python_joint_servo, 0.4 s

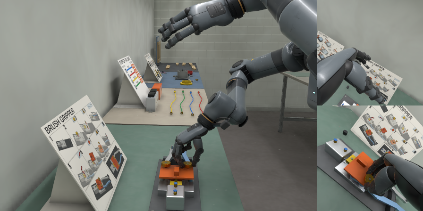R joints 45 61 -76 125 20 -70 86, 504 -108 79, -1 0 -100, 100 4 -1, 20, tips 16 29 123, 25 66 125, 6 65 124, -14 42 56. L joints 77 57 -34 119 -127 89 -54, 540 2 501, 49 -68 -55, -80 -60 4, 96, tips 17 13 122, 29 -106 123, 6 -107 125, -18 -107 121. Torso joints 685. Base. Camera 599 853 505, 0 -97 -23, -100 0 0
right.servo_j([0.787, 1.057, -1.334, 2.186, 0.345, -1.214, 1.498])
right.gripper.move(0.020)
right.move_thumb(0.016, 0.029, 0.123)
right.move_index(0.025, 0.066, 0.125)
right.move_middle(0.006, 0.065, 0.124)
right.move_ring(-0.014, 0.042, 0.056)
left.servo_j([1.340, 1.000, -0.585, 2.072, -2.215, 1.546, -0.944])
left.gripper.move(0.096)
left.move_thumb(0.017, 0.013, 0.122)
left.move_index(0.029, -0.106, 0.123)
left.move_middle(0.006, -0.107, 0.125)
left.move_ring(-0.018, -0.107, 0.121)
torso.move(0.685)
base.move(0.000, 0.000, 0.000)

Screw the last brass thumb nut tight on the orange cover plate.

right.servo_j([0.794, 1.014, -1.337, 2.178, 0.335, -1.336, 1.616])
right.gripper.move(0.005)
right.move_thumb(0.020, 0.060, 0.111)
right.move_index(0.024, 0.050, 0.119)
right.move_middle(0.006, 0.051, 0.118)
right.move_ring(-0.013, 0.042, 0.056)
left.servo_j([1.341, 0.998, -0.587, 2.072, -2.216, 1.547, -0.943])
